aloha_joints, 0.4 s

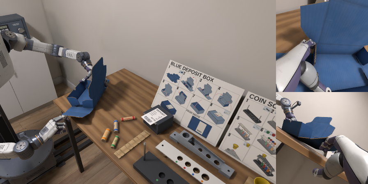R joints -2 31 0 95 128 -46 -93, 536 -224 781, 57 64 -51, 33 38 86, 56, tips 15 11 125, 24 82 126, 6 82 125, -10 40 66, -21 39 59. L joints 48 43 -51 93 75 -45 55, 620 100 830, -9 -79 -61, -99 0 15, 96, tips 15 36 106, 21 -130 106, 4 -131 108, -13 -131 105, -31 -125 83. Torso joints 583. Base. Camera 962 -979 1553, -3 81 -58, 100 4 0
[0.830, 0.744, -0.884, 1.628, 1.307, -0.786, 0.958, 1.00, 0.015, 0.036, 0.106, 0.021, -0.130, 0.106, 0.004, -0.131, 0.108, -0.013, -0.131, 0.105, -0.031, -0.125, 0.083, -0.033, 0.550, 0.004, 1.661, 2.233, -0.804, -1.619, 0.58, 0.015, 0.011, 0.125, 0.024, 0.082, 0.126, 0.006, 0.082, 0.125, -0.010, 0.040, 0.066, -0.021, 0.039, 0.059, 0.583, 0.000, 0.000, 0.000]

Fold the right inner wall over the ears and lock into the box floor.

[0.829, 0.743, -0.884, 1.627, 1.308, -0.783, 0.954, 1.00, 0.015, 0.035, 0.108, 0.021, -0.128, 0.107, 0.004, -0.131, 0.108, -0.013, -0.130, 0.105, -0.031, -0.125, 0.083, 0.289, 0.825, -0.265, 1.708, 2.092, -0.866, -1.205, 0.58, 0.015, 0.011, 0.125, 0.024, 0.081, 0.125, 0.006, 0.082, 0.126, -0.010, 0.040, 0.065, -0.021, 0.039, 0.059, 0.583, 0.000, 0.000, 0.000]
